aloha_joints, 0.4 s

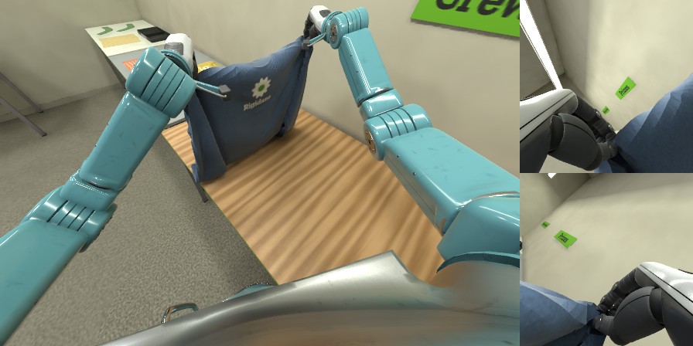R joints 72 24 -21 56 18 -40 13, 780 -367 455, 68 -8 -73, 72 -8 69, 0, tips 16 43 122, 20 57 125, 3 56 124. L joints 64 8 -49 106 -9 -85 48, 597 23 454, 69 -3 -73, -72 4 -69, 0, tips 12 -44 122, 21 -55 125, 4 -57 126. Torso joints 390. Base. Head -15 52. Camera 115 -19 640, 59 -16 -79, -26 -97 0
[1.115, 0.132, -0.848, 1.851, -0.152, -1.480, 0.839, 0.00, 0.012, -0.044, 0.122, 0.021, -0.055, 0.125, 0.004, -0.057, 0.126, 1.260, 0.421, -0.366, 0.978, 0.317, -0.695, 0.222, 0.00, 0.016, 0.043, 0.122, 0.020, 0.057, 0.125, 0.003, 0.056, 0.124, 0.390, 0.000, 0.000, 0.000, -0.261, 0.908]

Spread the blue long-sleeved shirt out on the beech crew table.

[1.018, 0.107, -0.923, 1.947, -0.231, -1.574, 0.879, 0.00, 0.019, -0.070, 0.109, 0.020, -0.034, 0.115, 0.005, -0.045, 0.120, 1.066, 0.528, -0.321, 1.217, 0.360, -0.763, 0.252, 0.00, 0.019, 0.067, 0.110, 0.020, 0.037, 0.116, 0.004, 0.047, 0.120, 0.390, 0.000, 0.000, 0.000, -0.260, 0.908]
